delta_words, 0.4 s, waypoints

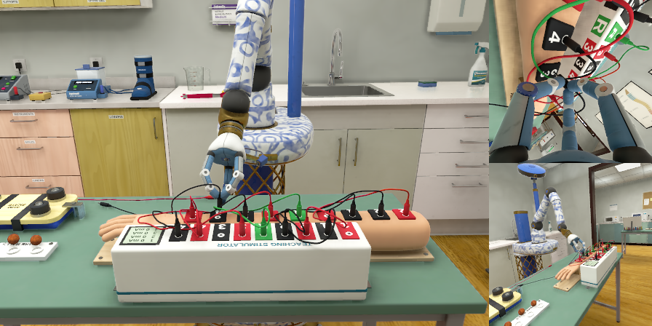R -59 350 765, -13 65 -74, -12 -76 -64, 7, tips 0 -19 147, 7 0 141, -9 1 142. Base. Camera 1297, -1 34 94, 100 2 0

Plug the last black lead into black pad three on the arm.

R left 3 down 6 near 3 close 7t500500500i489499494m512498494 B500500500
